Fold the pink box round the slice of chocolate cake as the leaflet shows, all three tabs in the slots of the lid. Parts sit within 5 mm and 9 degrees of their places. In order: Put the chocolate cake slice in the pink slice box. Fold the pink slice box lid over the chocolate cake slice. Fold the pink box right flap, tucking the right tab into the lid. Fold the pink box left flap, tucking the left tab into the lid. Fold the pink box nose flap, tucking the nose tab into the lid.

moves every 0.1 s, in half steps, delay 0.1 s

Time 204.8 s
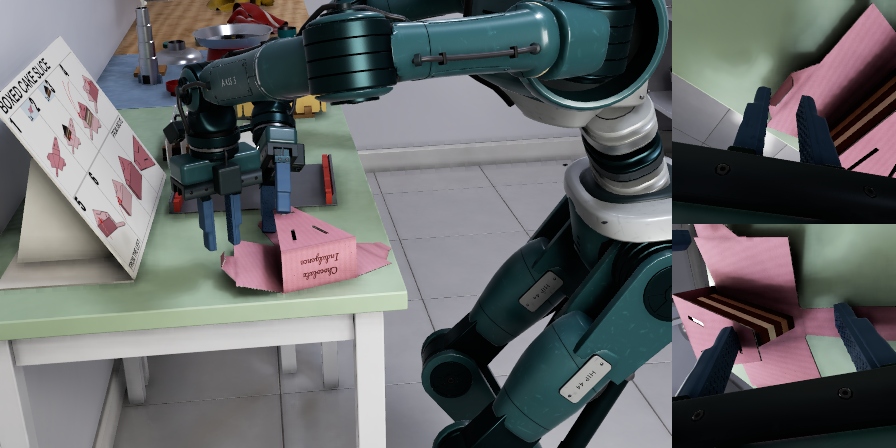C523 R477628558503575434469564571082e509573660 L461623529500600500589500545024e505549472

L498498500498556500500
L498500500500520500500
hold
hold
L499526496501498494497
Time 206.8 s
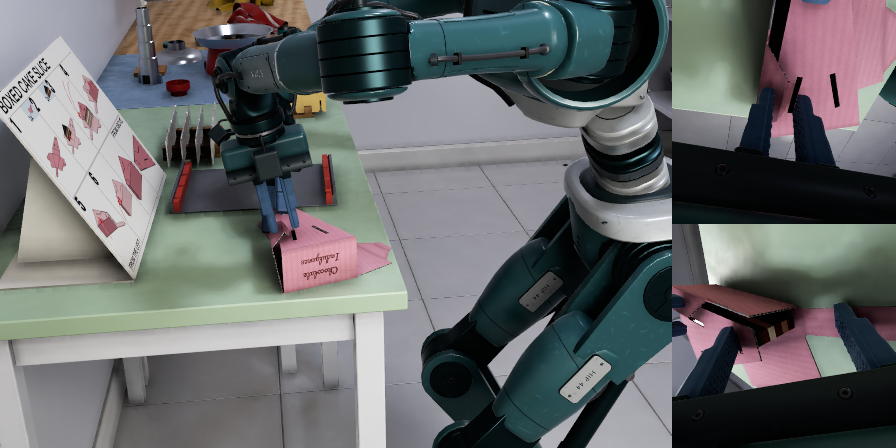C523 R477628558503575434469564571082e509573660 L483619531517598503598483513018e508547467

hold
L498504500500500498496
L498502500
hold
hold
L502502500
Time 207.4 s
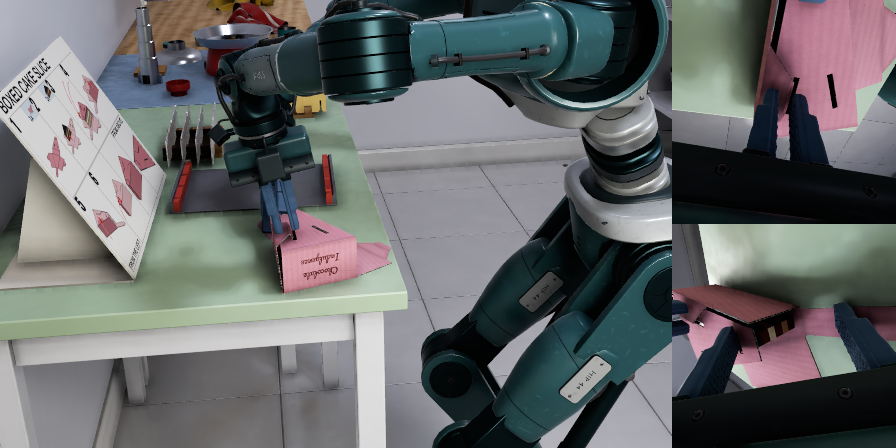C523 R477628558503575434469564571082e509573660 L483619531518598503597482513011e508547466

L504502501
L504502499
L504502499
hold
hold
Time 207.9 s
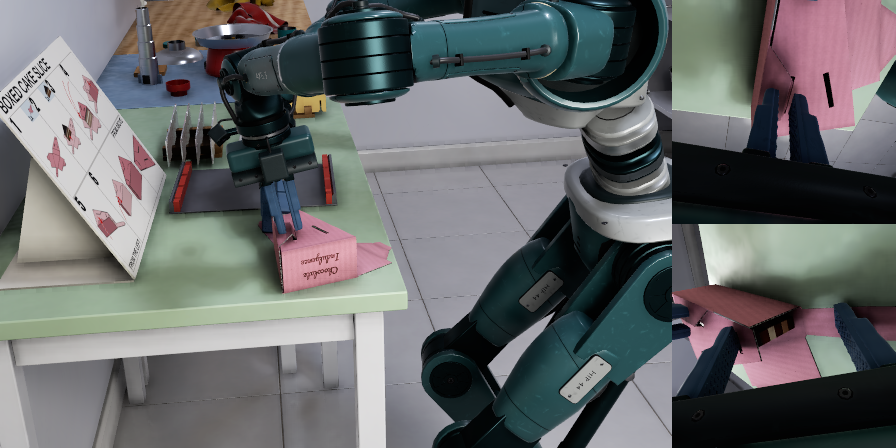C523 R477628558503575434469564571082e509573660 L484619531518598503597482513011e509547466

L498502500
hold
hold
hold
hold
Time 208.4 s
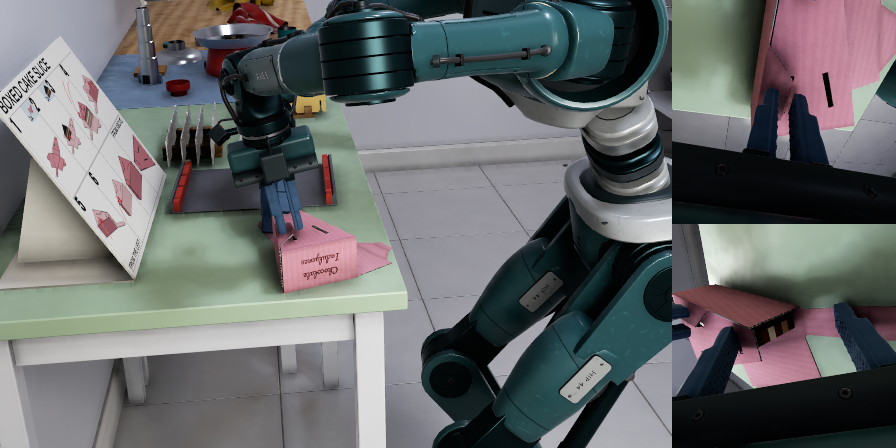C523 R477628558503575434469564571082e509573660 L484619531518598503597482513011e509547466

L498504500500500502500
L502504500499500504500
L504504501499500506500
L504504501498500508500
L502504500498500510500
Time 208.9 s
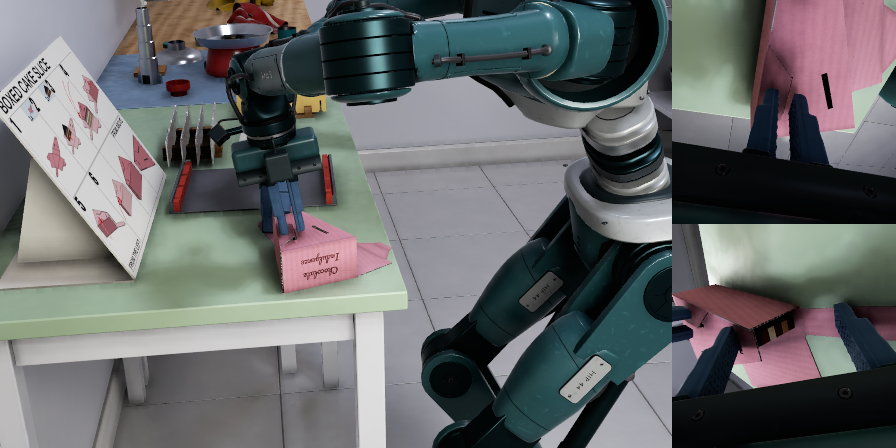C523 R477628558503575434469564571082e509573660 L485620531514599502598486513011e509547465

L502504500498500510500
L502506500500500508500
L502508500500500512500
L502510500497500514500
L500510500498500510500
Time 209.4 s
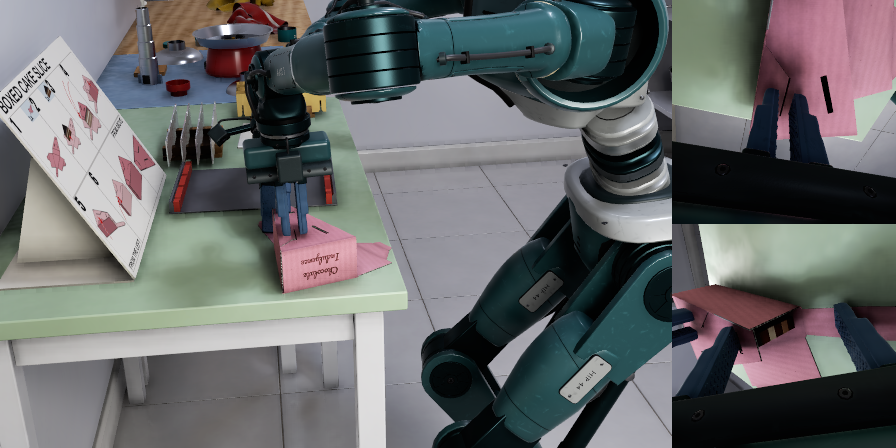C523 R477628558503575434469564571082e509573660 L485620531503600500599497514011e510546464

hold
hold
L502486498500502498535
L511466498500510498500
L542460504500534498500
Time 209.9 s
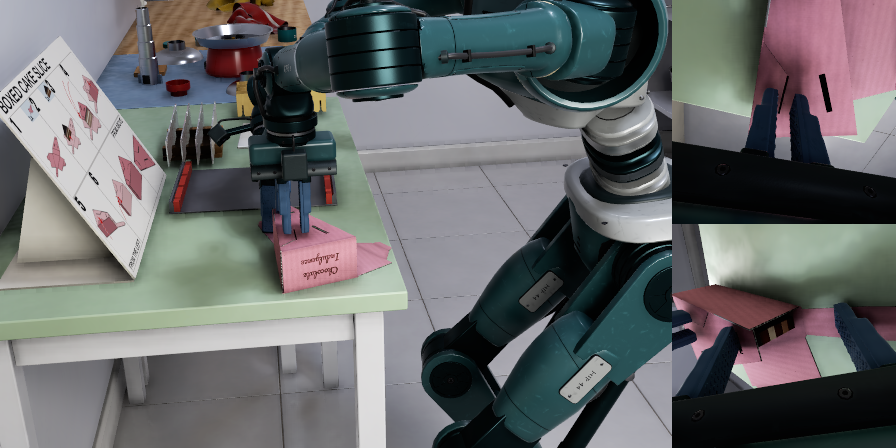C523 R477628558503575434469564571082e509573660 L486619531500600500599500512017e510546463

L576470515500556498500e507480495
L591492533500566500500e493486513
L590510551500568500500e474496538
L583526562500568498500e461510561
L574540566500568498500e454520574
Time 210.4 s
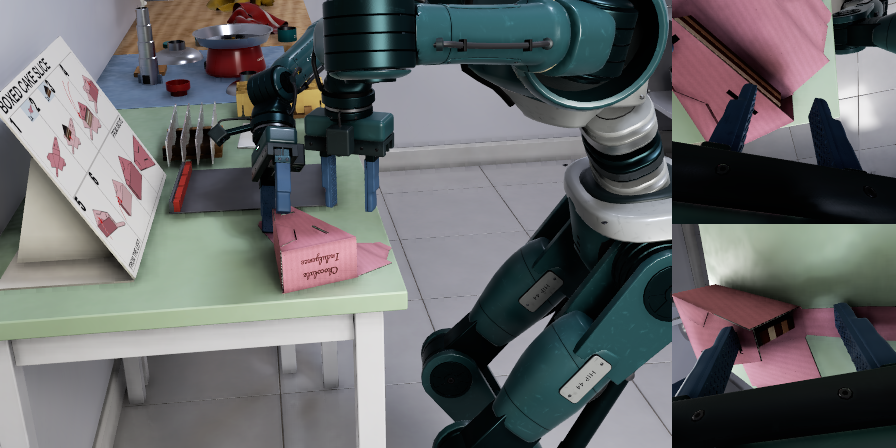C523 R477628558503575434469564571082e509573660 L507615540500600500591500459046e510542466

L555562562500568498500e457536583
L533572558500562498500
L515550536500538500500
L504516511502514500500
hold
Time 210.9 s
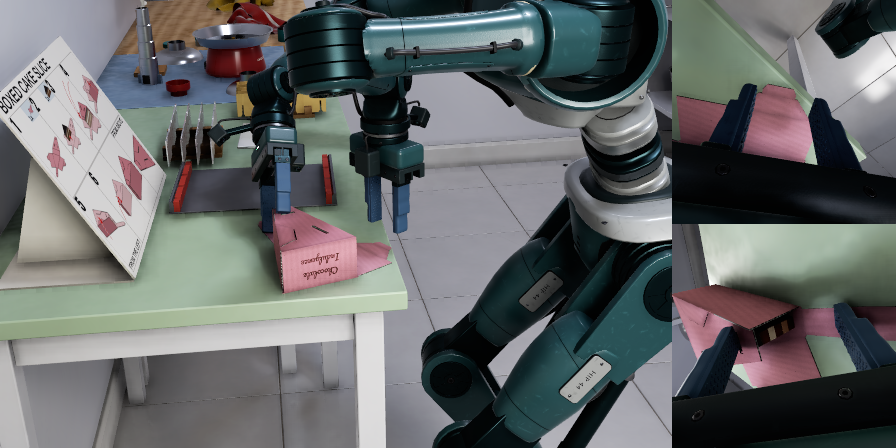C523 R477628558503575434469564571082e509573660 L517629553500600499561499421046e499550485

L498500500
hold
hold
L494526501500498500497
L491546502
L494542501500498500497
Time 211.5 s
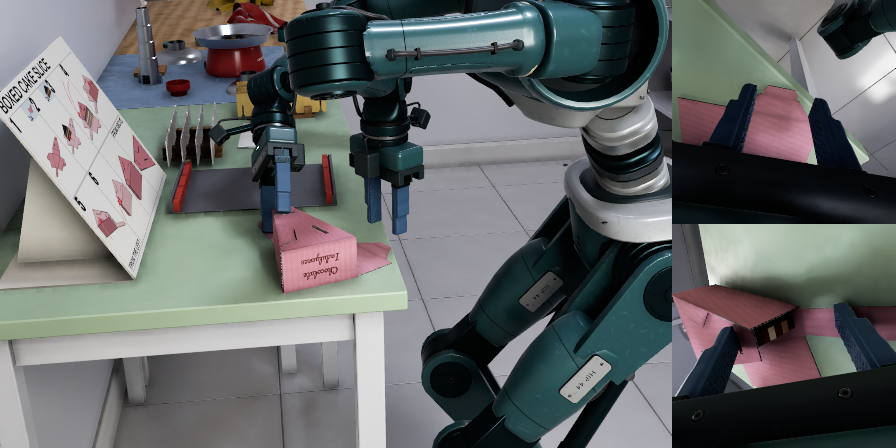C523 R477628558503575434469564571082e509573660 L517631553500600500561500421043e499551485

L496526499
hold
L498504500
L498502500500500500497
hold
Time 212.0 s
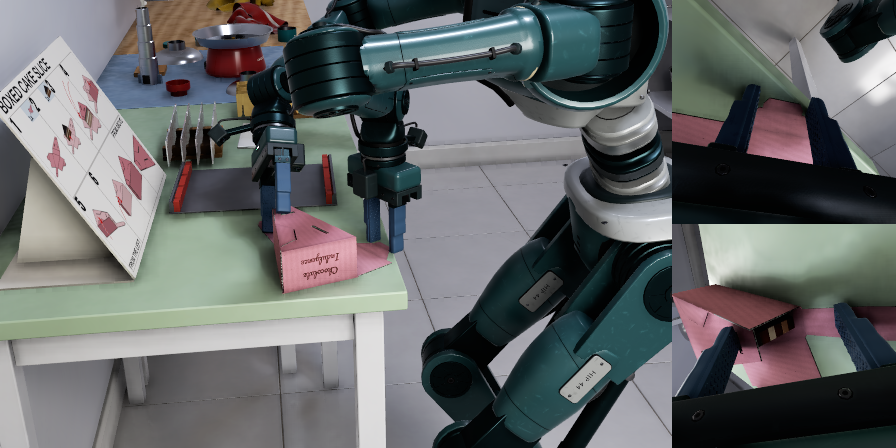C523 R477628558503575434469564571082e509573660 L516637553500600500562500421041e499555485

L498502500500500500497
hold
L498502500500500500497
hold
L498502502500500500497
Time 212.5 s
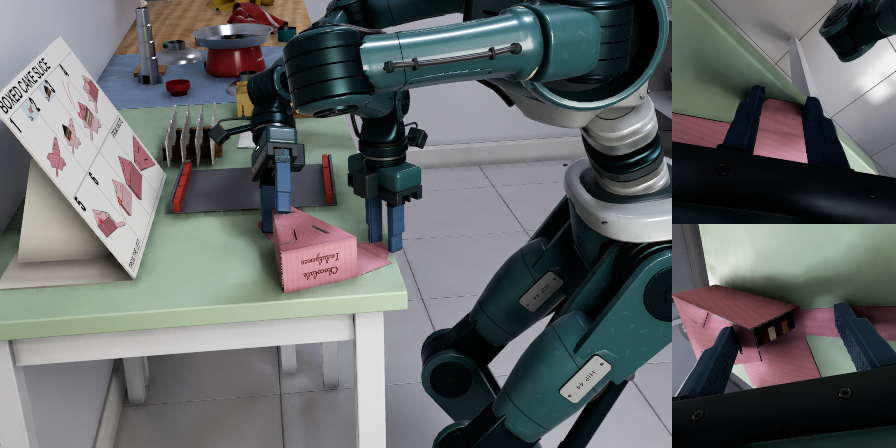C523 R477628558503575434469564571082e509573660 L516637553500600500562500421033e499555486

hold
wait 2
L498494502505500495500
L498484502508500489500
L496474499513500484500
L492468498516500481500
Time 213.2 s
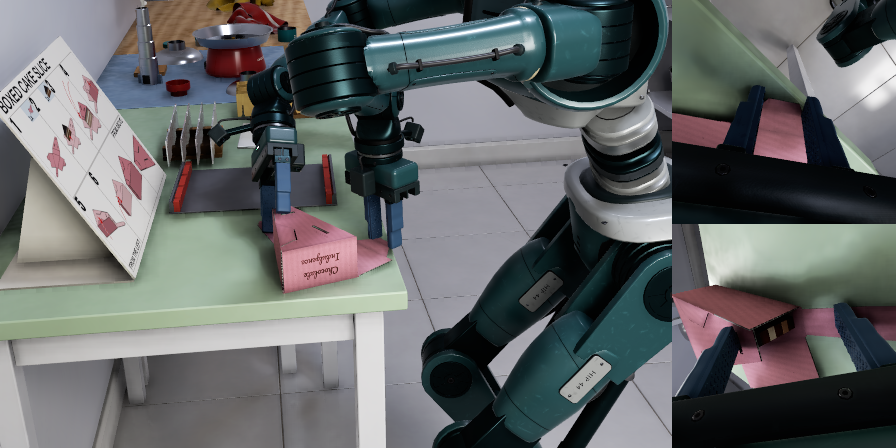C523 R477628558503575434469564571082e509573660 L516634553505600504562499421033e500555483

L491466496517500479500
L487466495517500479500
L485468493518500479500
L482468490518500479500
L478470487517498477500
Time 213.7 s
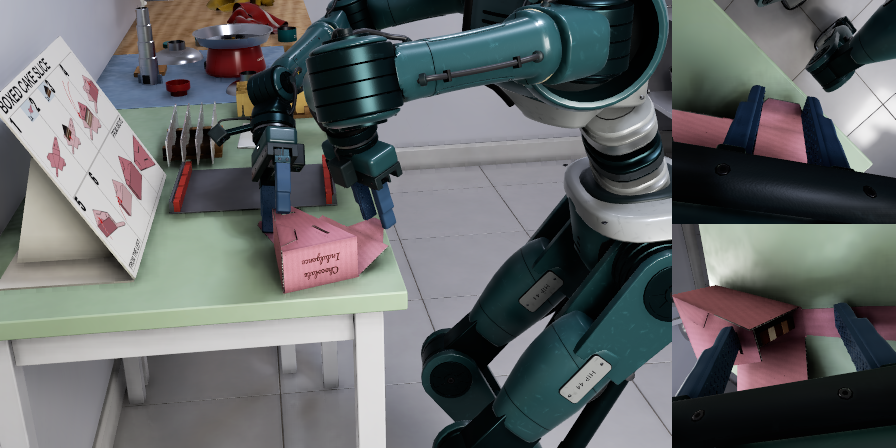C523 R477628558503575434469564571082e509573660 L514625552526595520561500421033e506554470

L478472487517498479500
L483484493511500488500
L492494498505500497500
L496500501
hold
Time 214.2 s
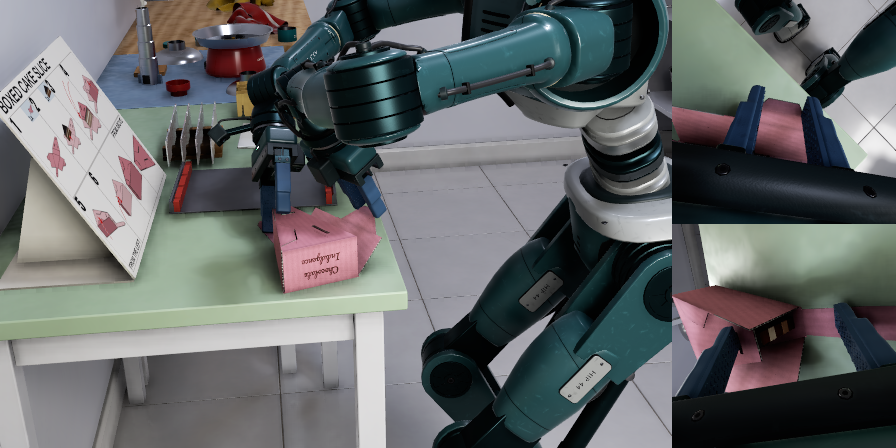C523 R477628558503575434469564571082e509573660 L511620549538588529562499421033e510556463

L496502501500500502509
hold
hold
hold
L502500500500500502497
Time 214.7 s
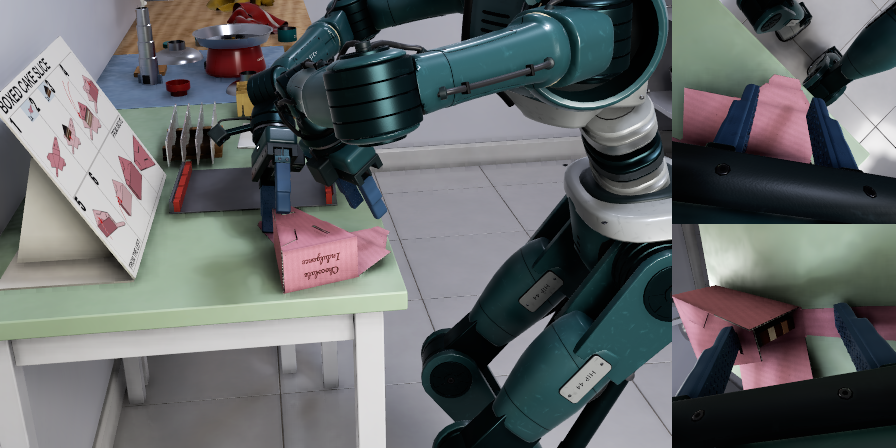C523 R477628558503575434469564571082e509573660 L511620550537588529562500421042e510556463

L507500506492500511500e489476516
L514502511483500521497e480468529
L517504516478500526500e473466542
L518508514478500526497
L516512511478500526500
